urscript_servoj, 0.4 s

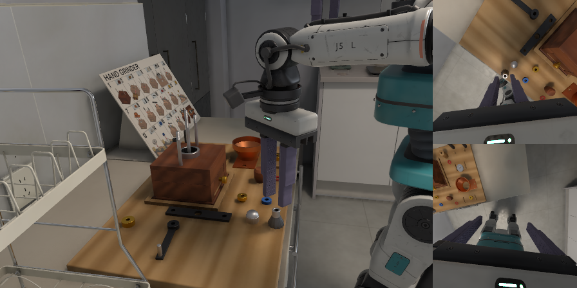R joints 128 13 -85 99 -51 96 -89, 305 7 347, 0 0 -100, 0 -100 0, 128. L joints 86 122 -93 128 88 -84 -107, 201 506 89, 1 0 -100, 93 -37 1, 31. Torso joints 397. Base. Camera -36 998 415, 56 -74 -38, -81 -58 -5
servoj([2.2264, 0.2234, -1.4773, 1.7333, -0.8959, 1.6804, -1.5616]) # right
rq_move(0) # right
servoj([1.5019, 2.1362, -1.6204, 2.2258, 1.5360, -1.4575, -1.8626]) # left
rq_move(193) # left
set_torso([0.397])
set_base([0.000, 0.000, 0.0000])

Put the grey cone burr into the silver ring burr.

servoj([2.2267, 0.2229, -1.4775, 1.7319, -0.8961, 1.6807, -1.5625]) # right
servoj([1.4870, 2.1160, -1.6538, 2.2172, 1.5150, -1.4254, -1.8494]) # left
